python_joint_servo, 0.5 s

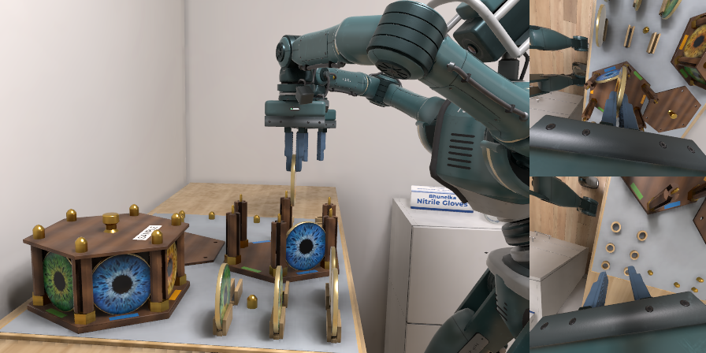R joints 125 65 -109 114 -71 96 -68, 388 -292 205, -1 0 -100, 90 44 0, 36. L joints 120 23 -103 93 -63 89 -28, 444 68 233, 0 0 -100, 100 -7 0, 6. Torso joints 362. Base. Camera 467 1045 373, 3 -99 -17, -100 -4 1
right.servo_j([2.182, 1.130, -1.908, 1.995, -1.244, 1.670, -1.192])
right.gripper.move(0.036)
left.servo_j([2.096, 0.407, -1.798, 1.620, -1.096, 1.549, -0.485])
left.gripper.move(0.006)
torso.move(0.362)
base.move(0.000, 0.000, 0.000)

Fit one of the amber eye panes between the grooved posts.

right.servo_j([2.180, 1.130, -1.909, 1.997, -1.245, 1.668, -1.191])
left.servo_j([2.117, 0.233, -1.765, 1.756, -1.054, 1.431, -0.204])
left.gripper.move(0.000)
torso.move(0.363)
